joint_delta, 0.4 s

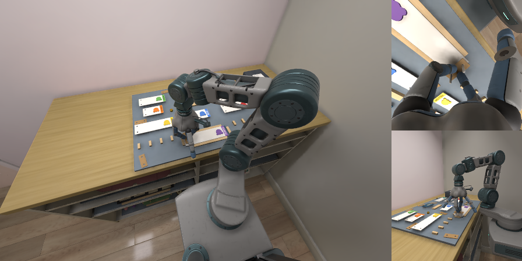R joints 29 -71 -18 130 -1 68 -47, 375 77 1016, 0 0 -100, -1 100 0, 7, tips 0 -12 158, 111 0 148, 0 14 158, -116 0 145. Torso joints 581. Base. Head -17 53. Camera 11 142 1544, 58 -17 -80, -29 -96 0

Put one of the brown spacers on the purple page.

R500500507516501477500493t500503498i500500500m500495497r499500500 B500500500
